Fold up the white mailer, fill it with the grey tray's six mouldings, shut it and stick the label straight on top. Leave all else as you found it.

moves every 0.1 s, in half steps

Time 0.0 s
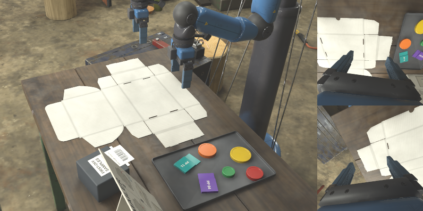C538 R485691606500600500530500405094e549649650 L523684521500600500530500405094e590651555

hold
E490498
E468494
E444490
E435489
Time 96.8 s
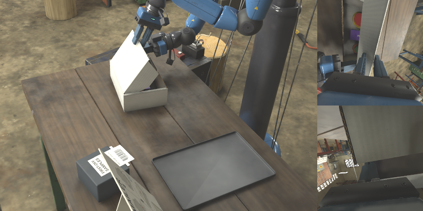C538 R478701592406519473528498404002e569651668 L484681572458590487414456473024e584650561

hold
hold
L501518498501498496500
hold
hold
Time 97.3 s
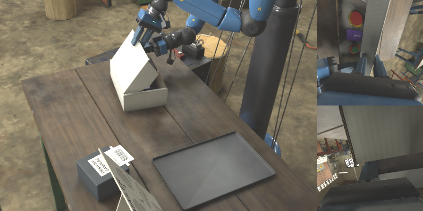C538 R478701592406520473527499404002e569651668 L484682572454587485417451474024e586651561

R501494498497498501520
hold
hold
hold
hold
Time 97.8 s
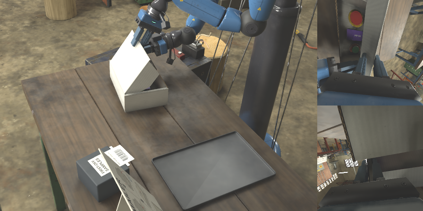C538 R478700591406519473528498404018e569651668 L483683572454587485417452473024e586651561

hold
hold
R526498510
R564488522 L499506497501500498496
R566476544500500500503 L506512500498500506500
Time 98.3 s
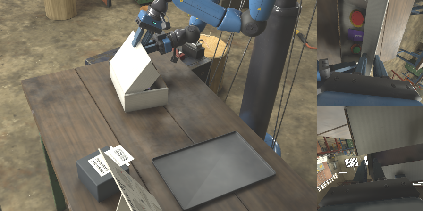C538 R485699593406519472528498404022e571650674 L484683572455588486416453473023e586651561

R534466565 L516520503495500517500
R507460586 L522528505492498527500
R491454602 L524534503489498534500
R491466581500500500503 L526538504487500536500
R497486537 L526540504487500534500
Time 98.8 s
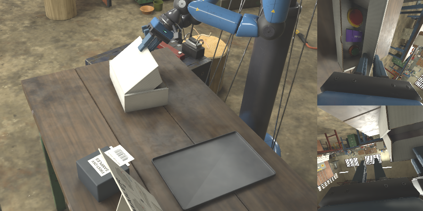C538 R489689614406519472528498404025e586644691 L489689573436574479429433477021e602651556

L520540504490500532500
L516538503490500531500
L511532504493502523500
L510526503499502510513
L510518501505500485500
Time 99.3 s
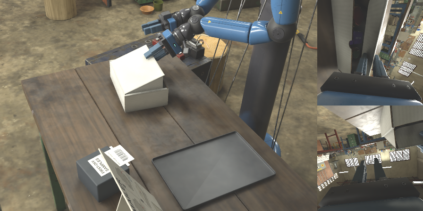C538 R488688616406519472528498404025e587643691 L494699574419553474450415484021e609650551

L512512502513498458500
R500498500 L513508504517500445526
L519510508517500445500
L522512511517500453521
L524522510511502470500
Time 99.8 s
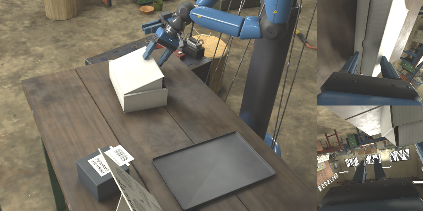C538 R489688616406519472528498404025e587643691 L498702576447583483421444474063e602651556

L521530507504500487500
L516534503
L508534500501500498500
L504534501
L502530501
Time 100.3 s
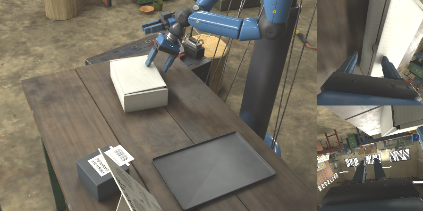C538 R489688616406519472528498404025e587643691 L502710577455588486416453473070e602651556

L500516500
L500490500
R500500500 L500452500
L498434499
L500460500
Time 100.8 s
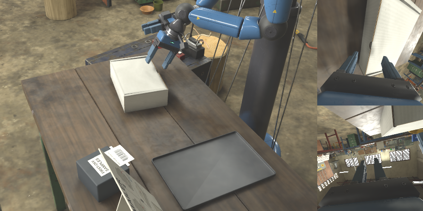C538 R488688616406519472528498404025e587643691 L502704577455588486416453473070e603651556

hold
hold
L488486450500498500500
L479474399500496500497
L479472380
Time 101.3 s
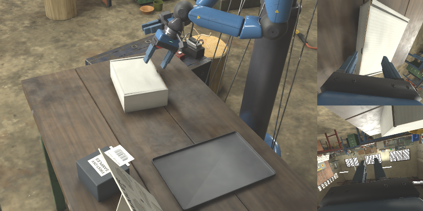C538 R488688616406519472528498404025e587643691 L500700566456589486416454472070e603651557

L479474380497496501500
L479476380497496501500
L476478382497496501500
L476480382497496501500
L479484380498494499492
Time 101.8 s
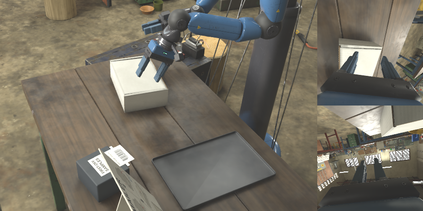C538 R488688616406519472528498404025e587643691 L493694534455588484417453470067e597651558

L479494380498490499500
L479502380497488501494
L479506378499484502500
L479510378499482502494
L479512378497484501500
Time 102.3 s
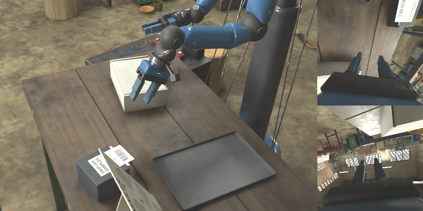C538 R488688616406519472528498404025e587643691 L488695500457588479422452460047e583650551

L481514379497484501493
L481516379497482501500
L479516378497482501494
L479518378497484501500
L483520388497484501500
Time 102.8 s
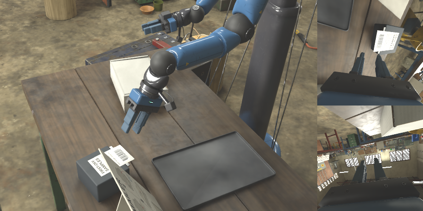C538 R488688616406519472528498404025e587643691 L482700467460587471429451449034e567643534

L490512432
L496502478
hold
hold
hold
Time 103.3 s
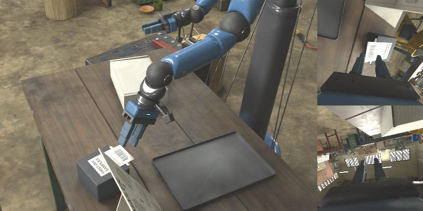C538 R489688616406519472528498404025e587643691 L481701458461587469432450446034e563639528

hold
hold
hold
L500500500
L500500500
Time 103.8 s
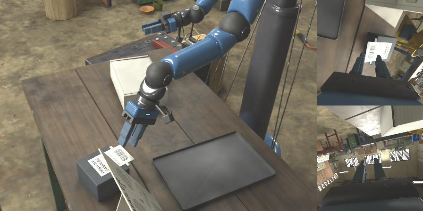C538 R488688616406519472528498404025e587643691 L481702458461587469432450446034e563639528

hold
hold
L490524491500498500500
L480544483
L480540483
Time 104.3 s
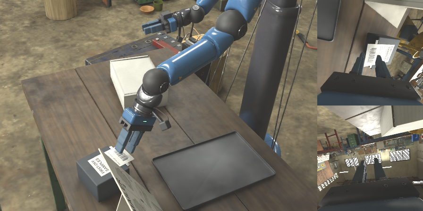C538 R489688616406519472528498404025e587643691 L478708456461587469432450446034e560636525

L487526488500500500488
L492500493
L493476496
L495476496499500502474
hold
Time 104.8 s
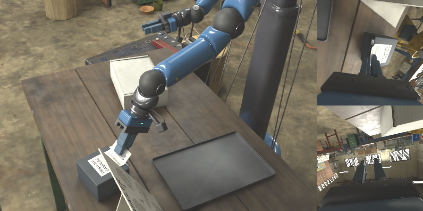C538 R489688616406519472528498404025e587643691 L476707454461587469433450446008e557634523

hold
hold
hold
hold
L510500507
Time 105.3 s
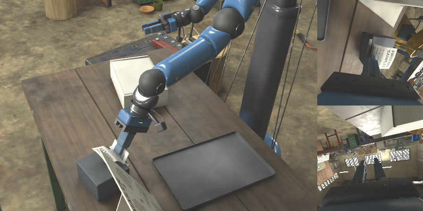C538 R488688616406519472528498404025e587643691 L475705453460586468433448447000e557634523

L515488513
L517472514
L517456514
L517436512
L513418510
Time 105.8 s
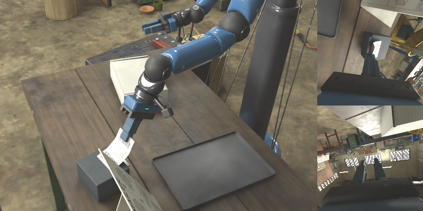C538 R488688616406519472528498404025e587643691 L480696457461586469433450446000e562639528

L512404510
L512404510
L507440504
L502480501
hold
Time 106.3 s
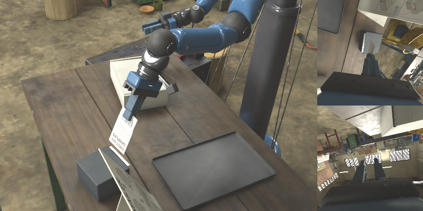C538 R489688616406519472528498404025e587643691 L482677459461587469433450446000e564640529

hold
B499500500
B490501501
B476502502
B462503503
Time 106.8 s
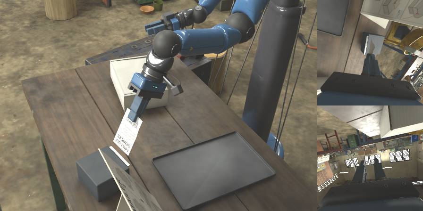C538 R492689617406520472528498404025e592643692 L485678459462587469432451445000e569640530

B456504504
B457504504
B468503503
B485502501
L480510496
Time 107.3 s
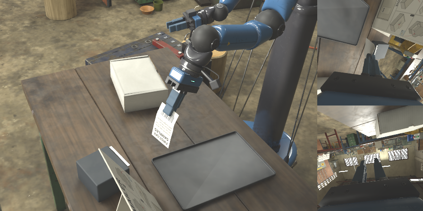C538 R515687620406518471529498404025e609643696 L510675463460586468434449445000e589640534

hold
hold
hold
hold
hold
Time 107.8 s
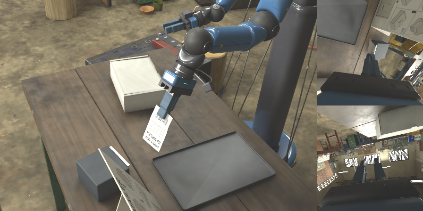C538 R511688620406519471529498404025e609643696 L507677462461586468433450445000e587640533

hold
hold
hold
R483502480514492496497 L492506525499502504500 B500500500
R474500462527482494500 L493504553495506509500
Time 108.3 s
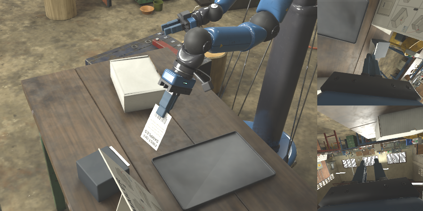C538 R508689616408523468534504406025e609644694 L505678466459586468433448446000e589641535

R474496458529480495500 L497504560494506511500
R475496460529480495500 L497504556494504511500
R471500459530480493496 L489506553495506509500
R469500458527480494500 L486508550496506507500
R469502458527480494500 L488510551495506509500
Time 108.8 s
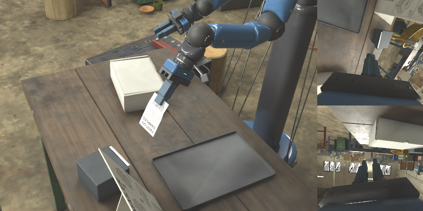C538 R501688605417537460551526418018e606647685 L503680481450580466436440453000e596646545

R469502458532480493500 L490510558495506509500
R469500452536476493494 L491508566494506511500
R464500444541472490500 L490508577494508513500
R459500440544468489500 L487510584493508515500
R451500431550464489500 L483512596493510516500
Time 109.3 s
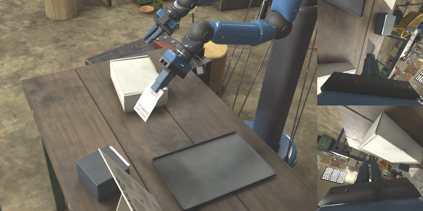C538 R491688592429557458569545443012e592651670 L501682499440572465440431460000e606650556

R443502423559460488488 L481514610490512518500
R438500419563456487500 L480516618489512520500
R438498421563456487500 L480516620489512522500
R442496426559460488500 L482514614491512520500
R448494435554464488500 L485512604492512518500
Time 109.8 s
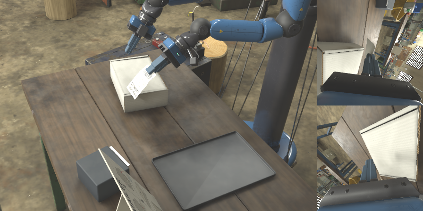C538 R473688569454586478586549510000e561644640 L495686534423555466451416475000e619651563

R457494446545470490500 L484512600491512516500
R476494471525484495500 L484512608490512518500
L482514618491512520500
L483514623491512520500
R503498503 L485508609490512518500
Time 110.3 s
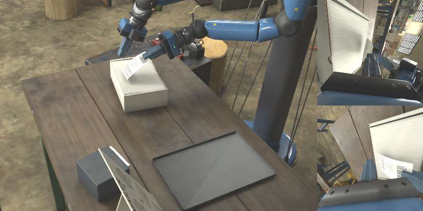C538 R469688563458590487586544527000e550634627 L490690565412537471465407488000e619651564

L491504560
L498502514
hold
hold
hold
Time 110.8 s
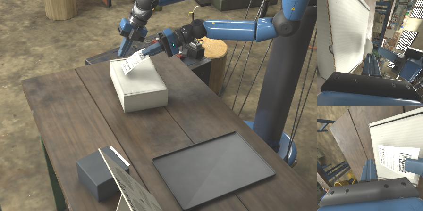C538 R469688563458590487586544526000e550634628 L490690570410535472467406490000e617651564

L500498500
R501498504
L500498500
hold
hold
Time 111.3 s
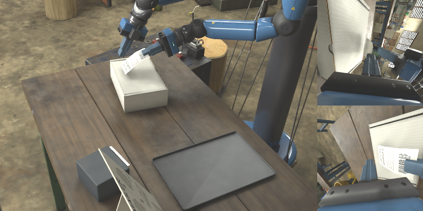C538 R469688564458590487586544526000e550634628 L490690570410535472467406490000e617651564

R503498499500498500500 L505522497498500512500
R503500499 L507546498495500522500
R503510499 L507552504494500519500
R500524500 L504544506496500511500
R500538500 L505534504498500506500
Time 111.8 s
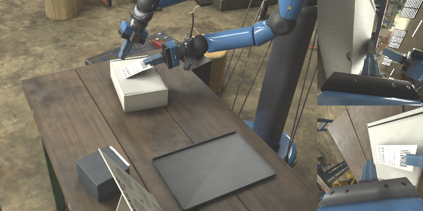C538 R469691563458590487586544527000e550634628 L491702570407521471480402494000e613651565

R500546500 L505526504
R502550501 L504516501
R502552501
R500548500501500498500
R500540500502500494500 L500500500
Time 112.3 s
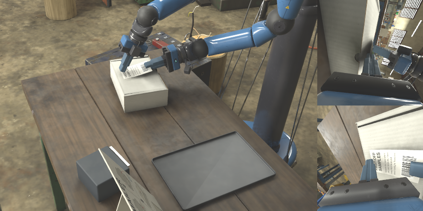C538 R469705563459591487586542527000e548632626 L492704570407521471480402494000e612651566

R500526500502500494500
hold
hold
L502500501502502501512
hold
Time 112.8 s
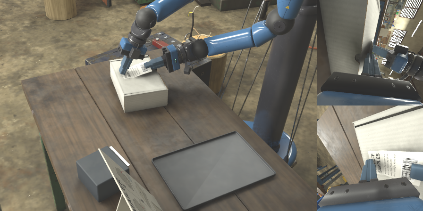C538 R469707563461591488587541527000e546630624 L492705570407521471480402493000e611651566

L501500503499500502500
hold
hold
L500500500
hold
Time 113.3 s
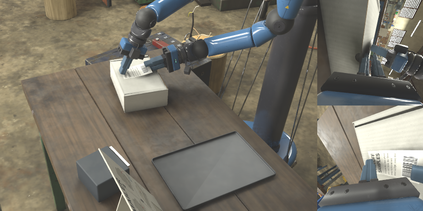C538 R469707563461591488587541527000e546630624 L492704570406520471481402494012e611651566

L516496503
L541490511
L558492510501500496500
L567496501503500490500
L549514491504500489500
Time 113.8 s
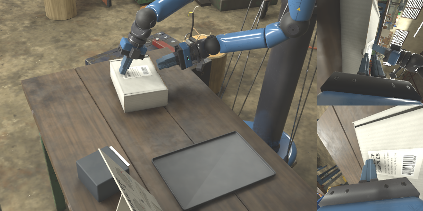C538 R469707563461591488587541527000e546630624 L504703572407524471477403492012e623651562

L515536480504500489500
R508506502501500496500 L494538481503500490500
R519506506502500492500 L489524490
R534506511504500487500 L492510498
R548508516506500481500 L496502499
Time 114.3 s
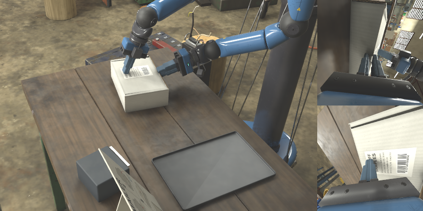C538 R474707565467594490590535528000e547631625 L505710569409530472471405491013e623651562

R553508517507500479500
R555508518507500477500 L498502499
R555508518507500477500
R555508518507500477500
R553508519507498477500
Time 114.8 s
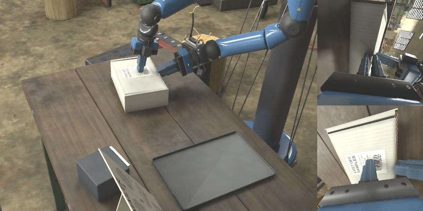C538 R488708569486599495594515529000e551635628 L505710568409530472471405491013e623651562

R551508519507498479500
R544508514505500485500
R536506512503500490512 L498502499501500498507
R523482512499500502500 L521494482502500494500
R508446515495500515528 L557480453503500490522
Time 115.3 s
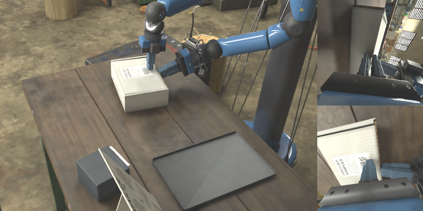C538 R496705573491600497595510530000e555638631 L508709565410533472468406490015e626651561

R496428526493500521500 L567466438504500489500
R491440541496500520500 L553462435504500487500
R483454551496500518530 L538462437504500487508
R478466554495500515500 L527464444502500488500
R478474554496500511512 L519470449501500490507
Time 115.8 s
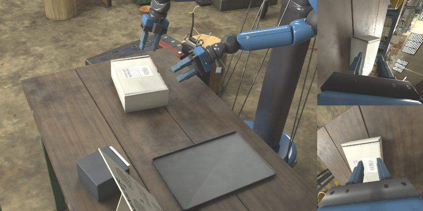C538 R493692585474596492592527529046e564646643 L520699548415545474457411486049e646648562

R479478552496500511500 L517472453503500490500
R482480549496500511500 L519472454503500490500
R492486531 L516482471
R499494510
L501500498
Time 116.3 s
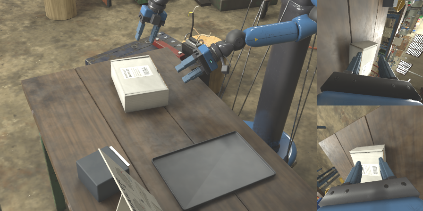C538 R490688593469594490590533529050e568648650 L524694541417550475453413485050e649647568

hold
hold
hold
L499500502
R501500498
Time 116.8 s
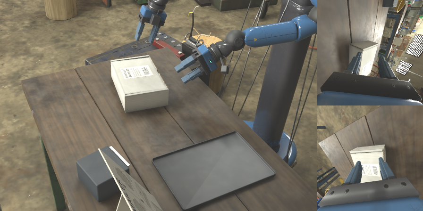C538 R490688593469594490590533529050e568648650 L523694541417550475453413485050e649647567

hold
hold
hold
hold
hold
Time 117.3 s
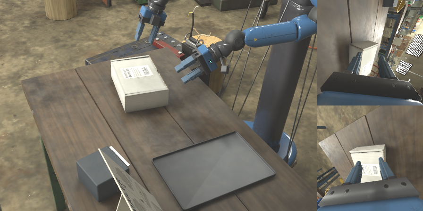C538 R489688593469594490590533529050e568648649 L523695541417550475453413485050e649647567

hold
hold
hold
hold
hold
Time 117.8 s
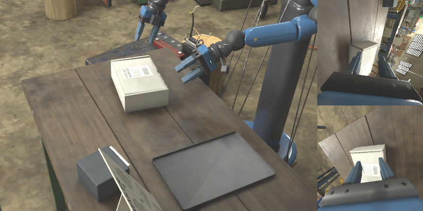C538 R489688593469594490590533529050e568648649 L523695541417550475453413485050e649647567

done
